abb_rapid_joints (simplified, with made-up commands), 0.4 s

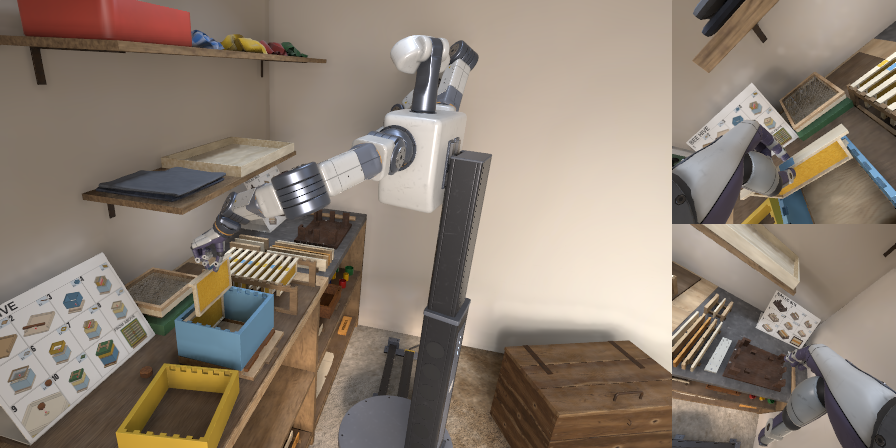R joints 1 140 -38 123 -28 7 155, 412 -470 462, 0 0 -100, 100 0 0, 96, tips 15 -12 123, 21 106 124, 4 106 125, -13 107 122, -28 104 102. L joints 4 87 -30 112 42 -44 61, 465 465 278, -1 0 -100, -97 -26 1, 3, tips 15 -34 124, 16 -58 126, 7 -45 64, -10 -42 58, -22 -41 52. Torso joints 928. Base. Camera -354 1207 835, 46 -81 -36, -86 -51 5
T_ROB_R: MoveAbsJ [1.3,140.1,-37.8,122.6,-27.6,6.7,154.8], v10, fine, tool0;
T_ROB_R: g_MoveTo 96.0;
T_ROB_R: Set_thumb [15.0,-12.0,123.1];
T_ROB_R: Set_index [21.1,105.6,124.2];
T_ROB_R: Set_middle [4.0,106.3,125.3];
T_ROB_R: Set_ring [-12.5,106.7,121.6];
T_ROB_R: Set_little [-28.1,104.4,102.2];
T_ROB_L: MoveAbsJ [4.5,86.8,-30.4,112.4,42.0,-43.9,61.2], v10, fine, tool0;
T_ROB_L: g_MoveTo 2.6;
T_ROB_L: Set_thumb [15.0,-34.0,124.1];
T_ROB_L: Set_index [15.6,-58.5,126.0];
T_ROB_L: Set_middle [6.5,-44.9,64.1];
T_ROB_L: Set_ring [-10.5,-42.0,57.9];
T_ROB_L: Set_little [-21.8,-41.5,52.2];
Set_torso [927.8];
Set_base [0.0,0.0,0.0];

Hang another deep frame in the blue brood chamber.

T_ROB_R: MoveAbsJ [1.2,140.1,-37.7,122.6,-27.6,6.7,154.9], v10, fine, tool0;
T_ROB_L: MoveAbsJ [2.6,82.6,-31.9,109.5,35.0,-41.8,63.4], v100, fine, tool0;
T_ROB_L: g_MoveTo 0.4;
T_ROB_L: Set_thumb [15.8,-42.1,121.7];
T_ROB_L: Set_index [17.5,-50.5,123.3];
T_ROB_L: Set_middle [6.5,-44.8,63.9];
T_ROB_L: Set_ring [-10.6,-42.1,57.8];
T_ROB_L: Set_little [-21.2,-40.6,52.7];
